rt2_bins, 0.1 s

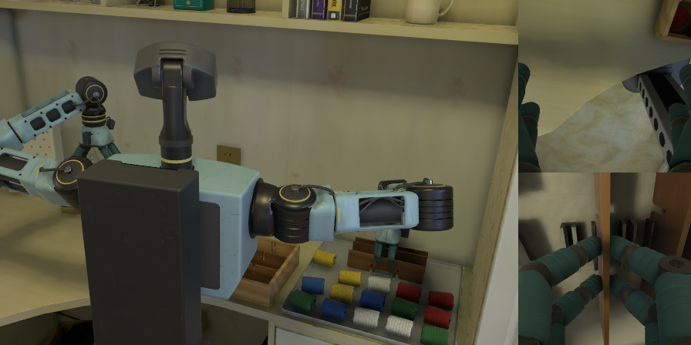R 486 -432 57, 14 -2 -99, 98 -15 14, 0, tips 19 -7 130, 19 8 131, -19 8 131, -19 -8 131. L 311 341 289, 0 0 -100, 0 -100 0, 112, tips 19 66 131, 19 -66 131, -19 -66 131, -19 66 131. Base. Camera -824 -389 808, 90 23 -37, 26 -97 3

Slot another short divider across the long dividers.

0 128 128 128 128 128 128 255 128 128 128 128 128 128 128 128 128 128 128 128 128 128 128 128 128 128 0 128 128 128 128 128 128 128 128 128 128 128 128 128 128 128
